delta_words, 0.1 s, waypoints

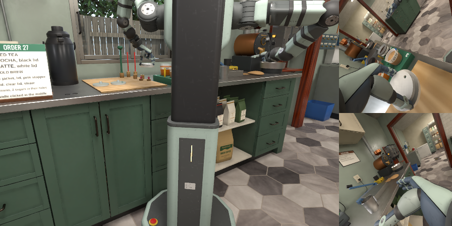R 539 39 1262, -53 18 83, 84 0 54, 81, tips 13 -16 101, 18 94 102, 3 95 103, -11 95 99. L -140 83 1284, 0 100 0, -92 0 -40, 71, tips 12 3 105, 19 -80 107, 5 -80 106, -8 -36 48. Base. Camera 1131, 0 30 95, 100 -1 0

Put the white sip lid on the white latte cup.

R near 1 tipaway 0 close 1t500500500i500501499m500500500r500500500 L right 26 up 10 away 20 ccw 1 close 14t501478502i500507500m500507500r500500500 B500500500
